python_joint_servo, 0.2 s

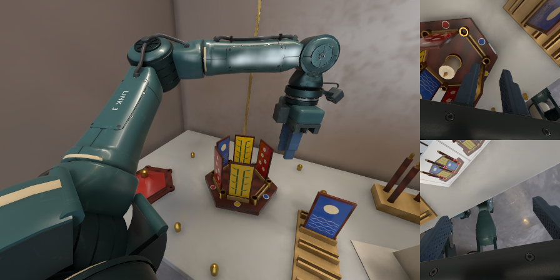R joints 116 61 -91 124 -67 100 -114, 341 -230 178, 0 0 -100, 0 -100 0, 110. L joints 126 35 -110 91 119 -93 6, 465 169 214, -1 2 -100, -72 -69 0, 28. Torso joints 257. Base. Head 45 29. Camera 93 64 431, 62 62 -49, 71 -71 0
right.servo_j([2.025, 1.056, -1.597, 2.167, -1.172, 1.753, -1.998])
right.gripper.move(0.110)
left.servo_j([2.200, 0.609, -1.913, 1.595, 2.073, -1.622, 0.099])
left.gripper.move(0.028)
torso.move(0.257)
base.move(0.000, 0.000, 0.000)
head.move(0.784, 0.510)

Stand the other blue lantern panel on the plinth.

right.servo_j([2.024, 1.057, -1.597, 2.168, -1.174, 1.752, -1.998])
left.servo_j([2.165, 0.484, -1.868, 1.554, 2.088, -1.602, -0.038])
